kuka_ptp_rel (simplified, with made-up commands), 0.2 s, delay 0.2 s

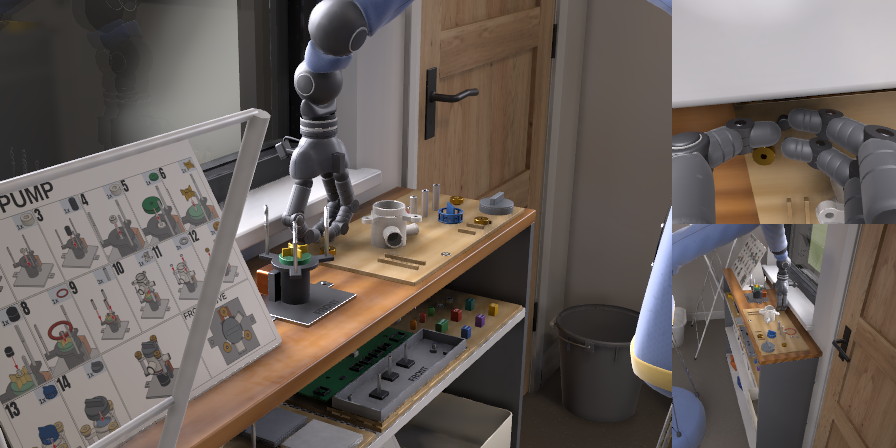R joints 123 11 -130 104 -52 24 -84, 738 12 884, 0 0 -100, -10 -99 0, 3, tips 0 -15 159, 15 13 161, -15 8 159. Torso joints 579. Camera -175 1274 1427, 54 -78 -32, -82 -57 0

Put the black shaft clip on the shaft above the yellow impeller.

PTP_REL {A1 0.19, A2 0.07, A3 0.10, A4 -0.05, A5 -0.15, A6 0.25, A7 -0.10}
GRIP(0.4)
